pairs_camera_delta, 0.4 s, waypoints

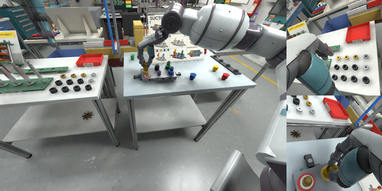R 17 -187 616, 1 71 70, -78 -44 45, 7, tips 21 44 153, 34 73 154, 8 71 153. L -333 -209 371, 0 71 71, 62 55 -55, 119, tips 22 14 152, 30 -130 154, 6 -130 154. Base. Camera 379, 0 -71 -71

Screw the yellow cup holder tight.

R: position x=-2 y=+0 z=+0 rotation rx=+0.8 ry=+30.5 rz=+30.2 grip=-7 thumb thumb_x=+3 thumb_y=+18 thumb_z=-6 index index_x=-2 index_y=-9 index_z=-3 middle middle_x=+0 middle_y=-5 middle_z=-2 | L: position x=+0 y=+0 z=+0 | base forward=+0 left=-1 turn_left=+0.0
